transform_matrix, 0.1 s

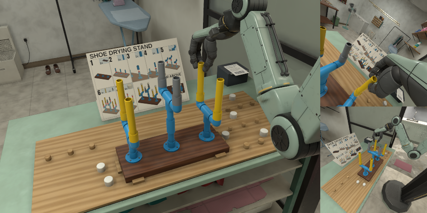R 591 -58 305, 10 3 -99, 99 6 11, 14, tips 19 40 148, 31 74 150, 7 71 149, -13 52 68. Base. Camera -80 436 695, 75 -37 -55, -47 -88 -6
matrix: -0.067 0.992 0.105 0.591 0.998 0.064 0.025 -0.058 0.018 0.106 -0.994 0.305; gripper: 0.014; thumb: 0.019 0.040 0.148; index: 0.031 0.074 0.150; middle: 0.007 0.071 0.149; ring: -0.013 0.052 0.068
base: 0.000 0.000 0.000

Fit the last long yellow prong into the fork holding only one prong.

matrix: -0.062 0.992 0.106 0.592 0.998 0.060 0.025 -0.059 0.018 0.107 -0.994 0.322; gripper: 0.019; thumb: 0.019 0.036 0.148; index: 0.031 0.079 0.150; middle: 0.007 0.076 0.149; ring: -0.013 0.052 0.069
